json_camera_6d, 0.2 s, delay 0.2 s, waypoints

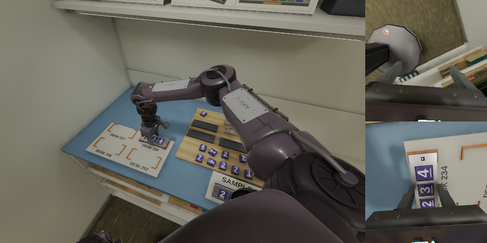R -148 88 755, -1 69 72, -36 67 -65, 51. L -207 419 444, -12 69 72, -62 -61 49, 110. Base. Head -34 46. Camera 640, 0 -69 -72
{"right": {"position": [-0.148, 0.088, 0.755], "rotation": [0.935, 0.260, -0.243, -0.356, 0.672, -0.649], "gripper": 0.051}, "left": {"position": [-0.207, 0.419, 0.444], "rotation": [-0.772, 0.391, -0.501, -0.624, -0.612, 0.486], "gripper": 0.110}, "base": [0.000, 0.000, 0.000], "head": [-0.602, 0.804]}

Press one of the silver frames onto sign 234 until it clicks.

{"right": {"position": [-0.148, 0.087, 0.754], "rotation": [0.932, 0.262, -0.252, -0.363, 0.670, -0.647], "gripper": 0.041}, "left": {"position": [-0.206, 0.419, 0.443], "rotation": [-0.766, 0.393, -0.508, -0.631, -0.610, 0.479], "gripper": 0.110}, "base": [0.000, 0.000, 0.000], "head": [-0.602, 0.804]}
